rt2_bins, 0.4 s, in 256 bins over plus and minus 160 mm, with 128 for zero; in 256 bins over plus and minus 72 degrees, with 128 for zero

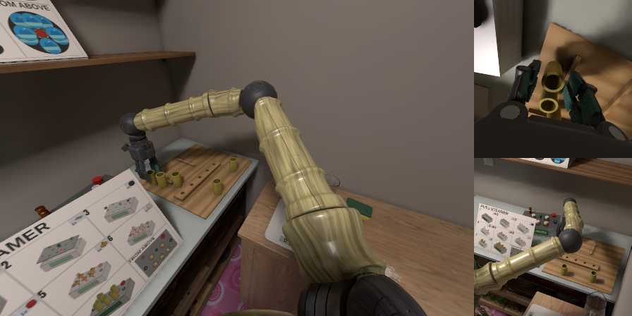R 848 -106 80, -1 1 -100, 50 -87 -1, 53. Base. Camera 121 -54 575, 66 -50 -56, -60 -80 0

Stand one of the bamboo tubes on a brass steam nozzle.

0 128 128 124 128 128 128 134 128 128 128
